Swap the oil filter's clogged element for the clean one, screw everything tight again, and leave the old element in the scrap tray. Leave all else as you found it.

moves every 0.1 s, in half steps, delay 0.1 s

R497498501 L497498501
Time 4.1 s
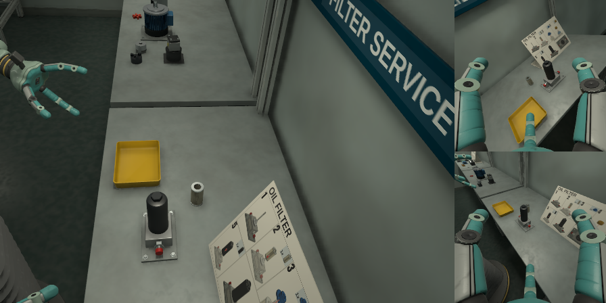C543 R435637314547538580567543440142t500418647i571541647m429541647e393681253 L413645443590528466467490406142t500582647i571459647m429459647e316657510

B503500495
B511500481
B521499463
B530499448
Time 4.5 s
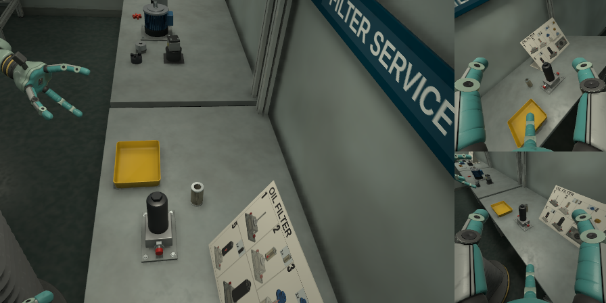C543 R434636311550538578565543438142t500418647i571541647m429541647e392681252 L417644441588528462464490407142t500582647i571459647m429459647e321657511

B536498439
B538498436
R499498498 B536498439
B529498448
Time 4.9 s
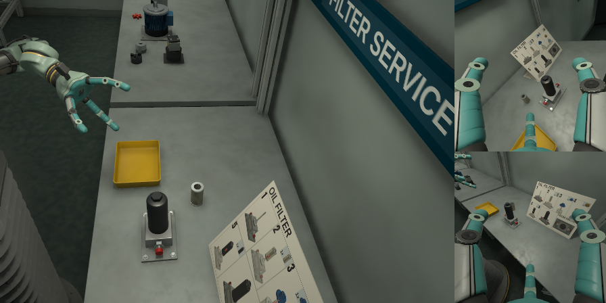C543 R438637298562539568553544427142t500418647i571541647m429541647e385681247 L444645429580528447448489415142t500582647i571459647m429459647e358657515

B520499463
B510500482
hold
L492496503
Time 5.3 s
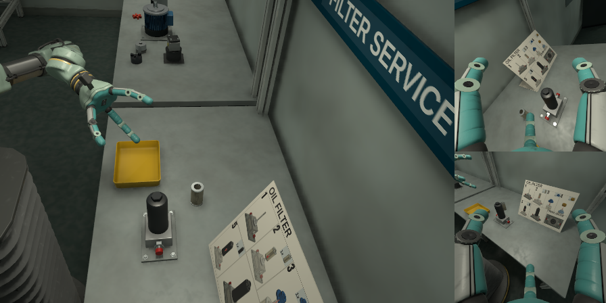C543 R437637290568538562546544423142t500418647i571541647m429541647e379681245 L455645420575528440441490420142t500582647i571459647m429459647e383656514

hold
hold
hold
hold
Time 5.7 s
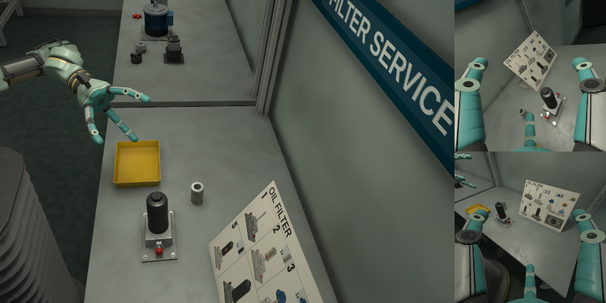C543 R437637291568538562546544423142t500418647i571541647m429541647e379681245 L455645421575528440441490420142t500582647i571459647m429459647e382656514

hold
hold
hold
hold
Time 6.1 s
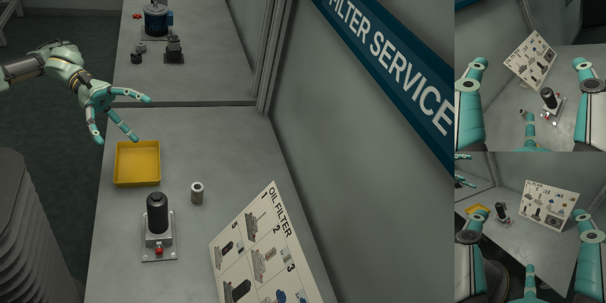C543 R437637291568538562546544423142t500418647i571541647m429541647e379681245 L455645421575528440441490420142t500582647i571459647m429459647e382657514

hold
hold
Re514504505
Re525506508
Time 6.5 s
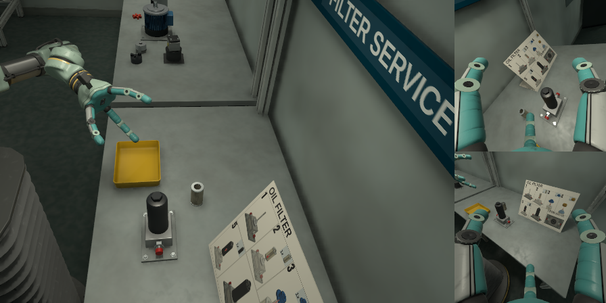C543 R437637291568538562546544423142t500418647i571541647m429541647e379681245 L455645421575528440441490420142t500582647i571459647m429459647e382657514

Rt500502500i499499500m501499500e533508511 Lt500498500i498501500m502501500
R511500513507506513500t500510500i492495500m508495500 L501508516504496504500t500490500i491505500m509505500
R532506529518516531500t500512500i490494500m510494500e544484501 L505520535507490511500t500488500i490506500m510506500
R558510553532530557500t500510500i491495500m509495500e555462494 L513540563512482521500t500489500i490506500m510506500
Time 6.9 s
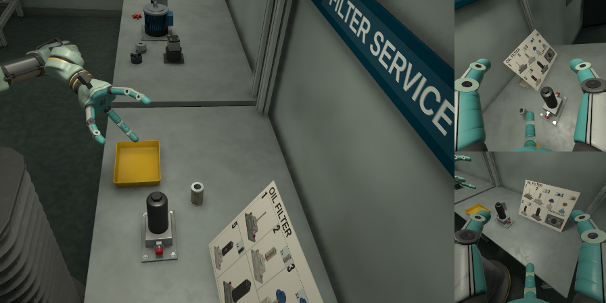C543 R438637291568539562543547423135t500425647i566538647m434538647e383682246 L455646422576530441442490419135t500576647i565462647m435462647e382656514

R581516572544544576500t500507499i491495499m509495499e567442493 L517556586518476527500t500493500i491505500m509505500
R588516579548552582500t500506500i491495500m509495500e567428489 L519562594520472530500t500494500i490506500m510506500
R584518577544554578500t500505500i491495500m509495500e563422491 L519560594520470528500t500495500i490505500m510505500
R577518570541554571500t500506500i496498500m504498500e561420495 L517556586520470524500t500494500i490505500m510505500
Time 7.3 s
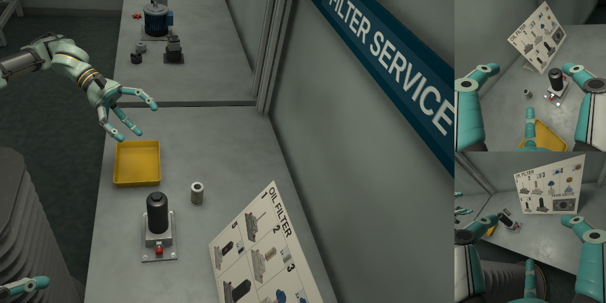C543 R451640302563552558502573432111t500435647i554531647m446531647e393674245 L458655435577545455454490412109t500565647i553469647m447469647e377653516

R569516564537554565500t500503500i499500500m501500500 L516550577519472519500t500493500i490506500m510506500
R563516561535554561500t500507501i486492500m514492500 L513546569517474517500t500492500i490506500m510506500
R558516561532552559500t500499500i499499500m501499500 L513542565515476515500t500492500i490506500m510506500
R555516564532554557500t500502500i497498500m503498500 L512536557513478513500t500492500i490506500m510506500
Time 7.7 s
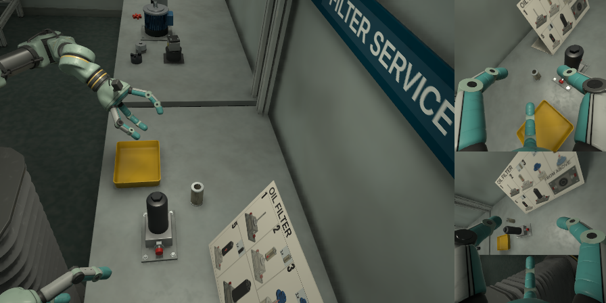C543 R462644313557564552456577454094t500441647i546527647m454527647e402661245 L461664448577558472469495405086t500556647i542476647m458476647e375651518

R553516570530558556500t500501499i506503499m494503499 L510530549511482511500t500492500i490506500m510506500
R550518576530564558500 L507524539509484509500t500492500i489506500m511506500
R549522588531574565500m497502500 L504516524t500489500i491506500m509506500
R548524600533586571500i501501500m499501500 Lt500488500i495503500m505503500
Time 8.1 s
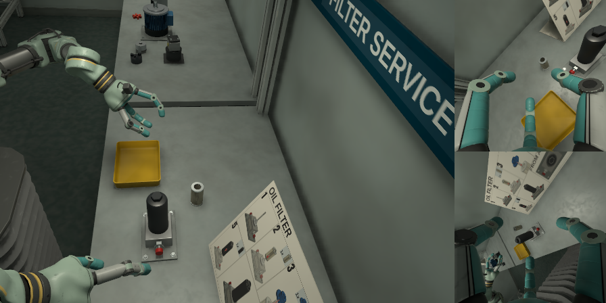C543 R471647324550573546422562487099t500442646i550528646m450528646e417655252 L463669456575564484479499402061t500546647i530483647m470483647e375650518

R542528612531596573500e618470613 Lt500488500i497502500m503502500
R535530619529602570500e600452606 L498498502t500494499i498501499m502501499
R525532622525606568500e584436601 Lt500490497i486508495m514508495
R516534626521610566500e576438604 Lt500497500i499500500m501500500
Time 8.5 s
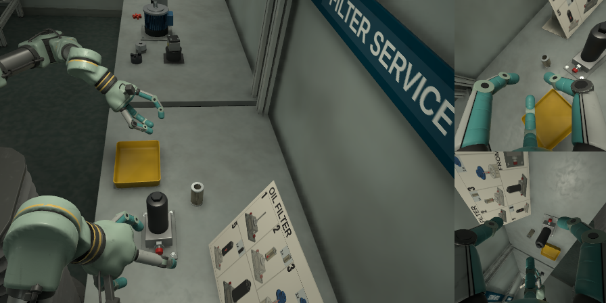C543 R478653342539585536412524540100t500442646i550529646m450529647e436651269 L464670457575565485481500402045t500534647i525486646m475486646e375651518

R506536627517614562500e571442616 L496496500t500493498i492505497m508505497
R498538630514618557500e567450625 Lt500499501i506496502m494496502
R490538634510620553500e558454635 Le502498498
R484540635506622551500e549458644
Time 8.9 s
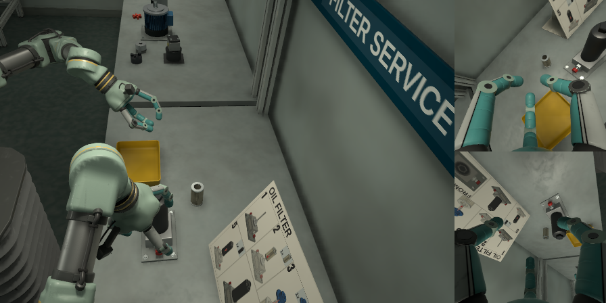C543 R479659362526593524451492587100t500442646i550529646m450529647e448641287 L463670457575564485481500402034t500528646i521488645m479488645e375650518

R481542637500622546500e540466652
R482542635497624542500e530476657
R482538633493622536500e519494664
R480538627490618531500
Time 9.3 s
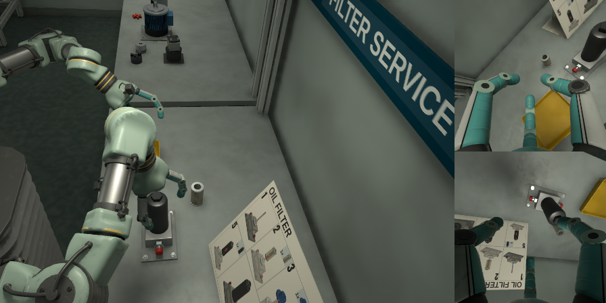C543 R476666385512599511521487597100t500442646i550529646m450529647e455634311 L463670458575564485481500402041t500529646i525485646m475485646e375650518

R482532607488600525500
R486524581491578517500
R490514547493548510500
hold
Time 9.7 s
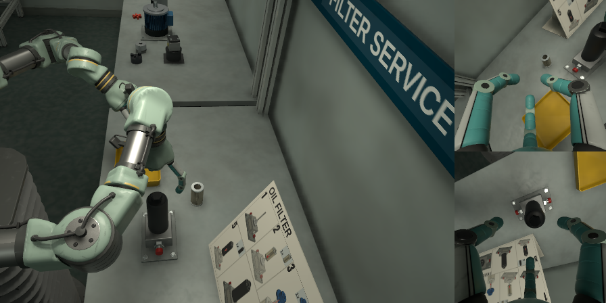C543 R474672402501600501569499572100t500442646i550529646m450529647e456635335 L463670458575564485481500402041t500529646i525485646m475485646e375651518

hold
hold
hold
R498498500
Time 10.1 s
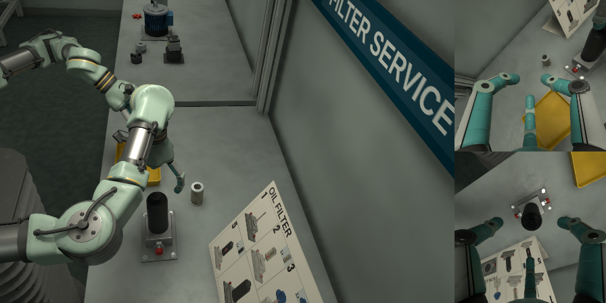C543 R473673403500600500574500568100t500442646i550529646m450529647e456635339 L463670457575564485481500402041t500529646i525485646m475485646e375651518

hold
hold
L496494496
hold
hold
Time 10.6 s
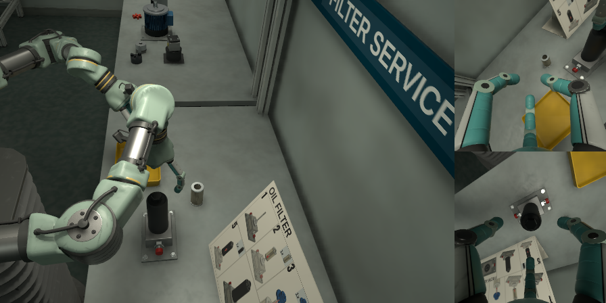C543 R473673404500600500573500568100t500442646i550529646m450529647e456635339 L463670458575564485481500402041t500529646i525485646m475485646e375651518

hold
hold
R498520498500504500500t500505500i495497500m504497500
R498542500500506500500
R498566500500510500500m504497500
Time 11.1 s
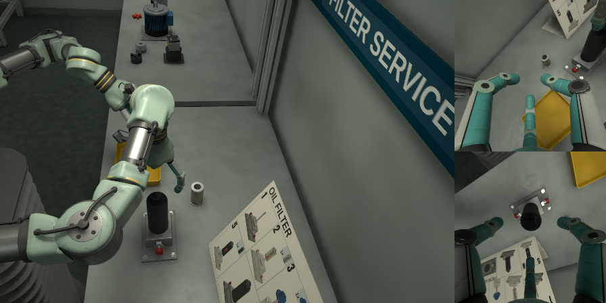C543 R474673404500600500574500568098t500443646i549529646m450529647e456636339 L463670457575564485481500402041t500529646i525485646m475485646e375651518

R500574498500512500500t500502500i495497500m505498500
R498578498500514500500m505498500
R498576498500514500500t500501500i496497500m505498500
R496568498500514500500t500505500i496497500m504497500
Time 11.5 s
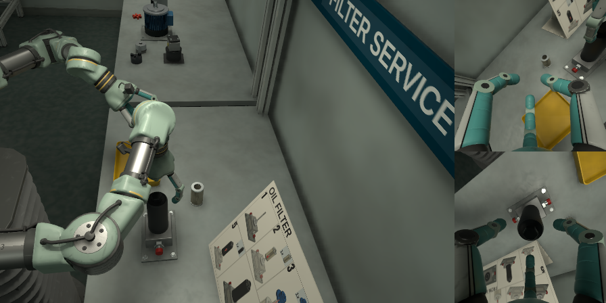C543 R474685404500600499578501563086t500447646i543525646m456525647e456645338 L463670457575564485481500402041t500529646i525485646m475485646e375651518

R496556498500512498500i496498500m504497500
R496536498t500505500i496498500m504497500
Rt500505500i496498500m504498500
R498504498502502500500t500505500i496498500m504498500
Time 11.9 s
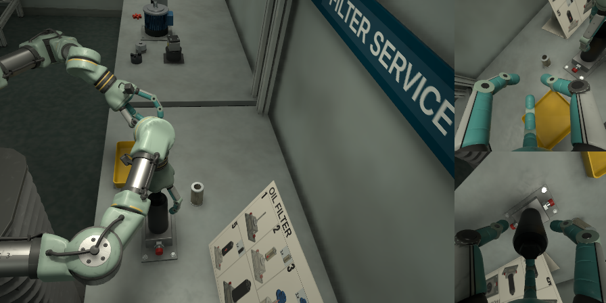C543 R474695404500600499582500557076t500452646i539522646m461522647e455654338 L463670457575564485481500402041t500529646i525485646m475485646e375651518

Rt500505500i496498500m504498500
Rt500505500i496498500m504498500
R498498496500500500500t500505500i496498500m504498500
Rt500505500i496498500m504497500
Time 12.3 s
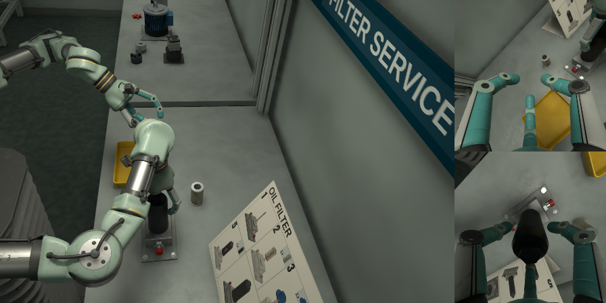C543 R474696404500600500582500557065t500458646i535520647m465520647e455656338 L463670457575564485481500402041t500529646i525485646m475485646e375651518

Rt500505500i496498500m504497500
R498496498t500505500i496497500m504497500
Rt500504500i496497500m505498500
Rt500505500i500500499m500501500
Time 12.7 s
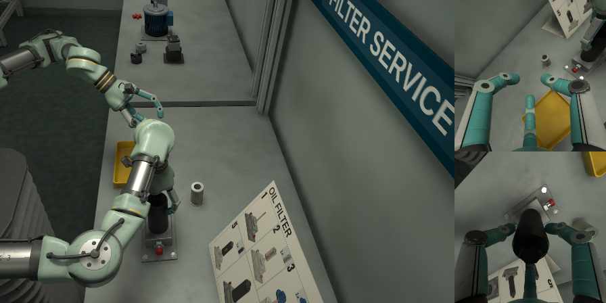C543 R474696404500600500582500557055t500464646i531518647m469518647e455656338 L463670457575564485481500402041t500529646i525485646m475485646e375651518

Rt500507498i490495497m510494497
Rt500515495i479488492m521488492
Rt500521492i471483487m529483486
Rt500521492i472484487
Rm528485486
Rm528486487
hold
R496494496
R496492496
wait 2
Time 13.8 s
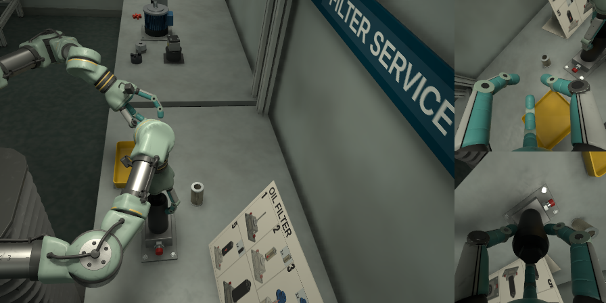C543 R474696404500600500582500557051t500467646i529517646m471516646e455656338 L463670457575564485481500402041t500529646i525485646m475485646e375651518

R496492496500456500500
R496492496500410500500
R498492496502374500500
R498492496502360500500i476481487m531489486
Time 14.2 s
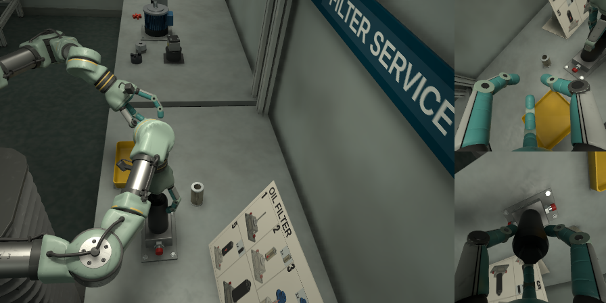C543 R473696404500600500564500577051t500467646i527519646m468514647e455654338 L463670458575564485481500402041t500529646i525485646m475485646e375651518

R498492496502356500500
R498492496502356500500
R496492496502356500500
R496492498502356500500
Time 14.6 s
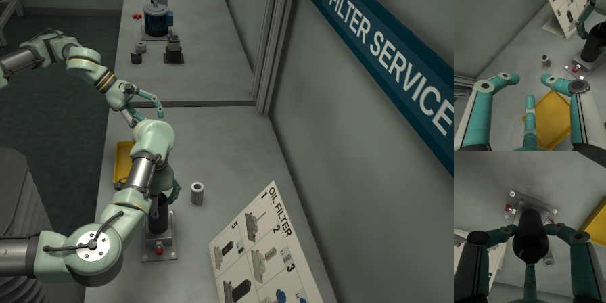C543 R474696404500600500490500600051t500468646i529517646m470517646e456648336 L463670457575564485481500402041t500529646i525485646m475485646e375651518

R496492498500356500500
R496492496500356502500
R496492496500358502500i474484487m529486486
R496492496502358502500
